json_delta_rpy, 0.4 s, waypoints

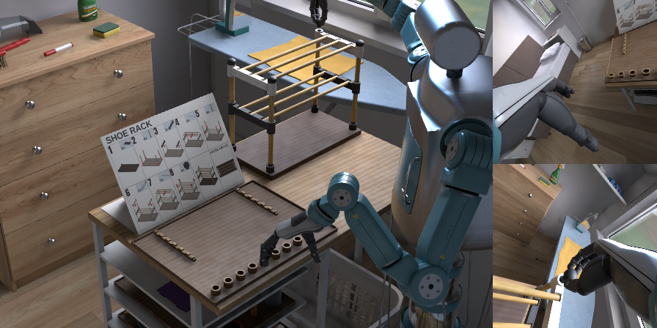R 290 -822 376, 0 0 -100, 40 -92 0, 19, tips 14 30 124, 24 64 125, 6 64 125. L 443 311 234, 0 0 -100, -100 0 0, 96, tips 15 12 123, 21 -106 124, 4 -106 125. Base. Camera 556 1741 1362, -1 -85 -52, -100 1 0

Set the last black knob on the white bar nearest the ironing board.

{"right": {"position": {"x": -0.9, "y": 0.7, "z": -10.5}, "rotation": {"roll": 0.0, "pitch": -0.1, "yaw": 0.0}, "grip": 0.04, "thumb": {"thumb_x": 1.2, "thumb_y": 12.5, "thumb_z": -3.3}, "index": {"index_x": -1.2, "index_y": -7.0, "index_z": -1.9}, "middle": {"middle_x": -0.5, "middle_y": -5.4, "middle_z": -1.9}}, "left": {"position": {"x": -0.1, "y": 0.0, "z": -0.3}}, "base": {"forward": -0.1, "left": 0.0, "turn_left": 0.0}}
